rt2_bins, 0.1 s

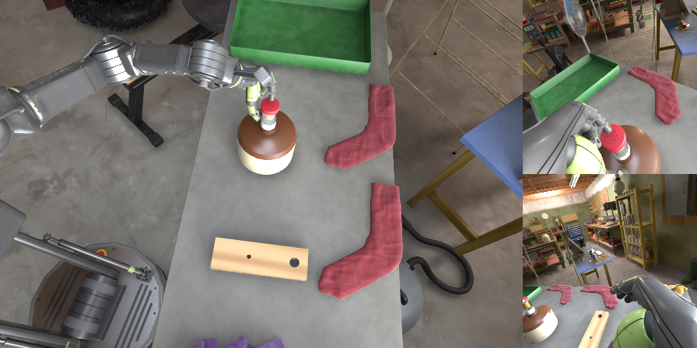R 424 -24 397, -2 79 -62, 98 12 13, 96, tips 15 -12 123, 21 106 124, 4 106 125, -13 107 122, -28 104 102. L 487 534 255, 29 -13 -95, -24 -97 6, 35, tips 15 -12 124, 15 -81 126, 7 -44 74, -10 -40 66, -22 -39 59. Base. Camera 591 38 935, -8 43 -90, 96 27 4

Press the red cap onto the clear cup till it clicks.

0 128 128 128 128 128 128 0 128 128 128 128 128 128 128 128 128 128 128 128 128 128 128 127 126 124 129 132 128 161 128 128 128 128 128 128 128 128 128 128 128 128 128 128 128 128 128 128
